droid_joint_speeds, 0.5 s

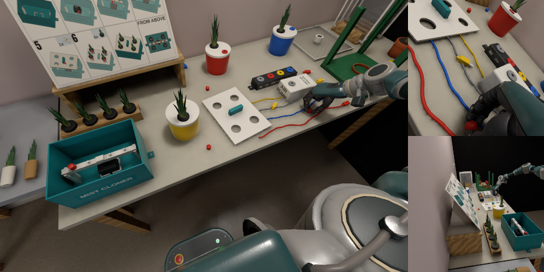R joints 75 94 -102 71 140 -48 -75, 394 -597 19, 0 0 -100, 90 45 0, 10, tips 15 34 125, 24 59 126, 6 60 126, -10 40 66, -22 39 59. Torso joints 669. Base. Head -22 57. Camera 116 -32 557, 50 -20 -84, -37 -93 0

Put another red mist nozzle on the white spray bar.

[0.04, 0.07, 0.16, 0.11, -0.22, -0.09, 0.23, 1.00, 0.000, 0.008, -0.003, -0.002, -0.001, -0.002, 0.000, -0.003, -0.002, 0.000, 0.000, -0.008, 0.002, 0.001, -0.007, 0.000, 0.000, 0.000, 0.000, 0.00, 0.00]
